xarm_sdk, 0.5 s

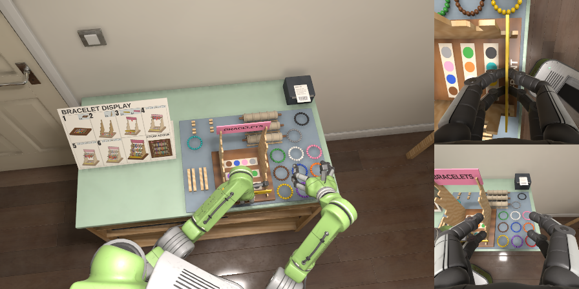R 579 -217 324, 69 33 -64, 44 -90 1, 78, tips 19 -47 147, 18 47 147, -18 47 146, -18 -47 147. L 511 -36 79, 16 -11 -98, -91 -41 -10, 0, tips 18 7 145, 18 -6 146, -18 -5 146, -18 8 146. Base. Camera 67 -51 1474, 40 13 -91, 32 -95 1
right.set_servo_cartesian([579.4, -216.6, 324.0, 178.8, -50.2, 26.9])
right.set_gripper_position(529)
right.move_thumb(18.6, -47.3, 146.7)
right.move_index(18.4, 47.1, 146.9)
right.move_middle(-18.4, 47.1, 146.4)
right.move_ring(-18.4, -46.8, 146.5)
left.set_servo_cartesian([510.8, -36.2, 79.1, -174.4, -9.7, -66.4])
left.set_gripper_position(0)
left.move_thumb(18.4, 7.4, 145.3)
left.move_index(18.4, -6.4, 145.8)
left.move_middle(-18.4, -5.3, 145.6)
left.move_ring(-18.4, 8.5, 145.8)
base.move(0.0, 0.0, 0.0)

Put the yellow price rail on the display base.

right.set_servo_cartesian([579.5, -216.6, 323.9, 178.9, -50.2, 26.9])
right.set_gripper_position(531)
right.move_thumb(18.6, -47.0, 146.7)
right.move_index(18.4, 47.0, 146.9)
right.move_middle(-18.4, 47.9, 146.3)
right.move_ring(-18.4, -47.2, 146.5)
left.set_servo_cartesian([510.7, -36.5, 65.5, -174.4, -9.7, -66.4])
left.move_thumb(18.4, -13.2, 133.4)
left.move_index(18.4, 21.1, 130.0)
left.move_middle(-18.4, 22.5, 128.7)
left.move_ring(-18.4, -21.6, 127.1)
base.move(0.0, 0.1, 0.0)
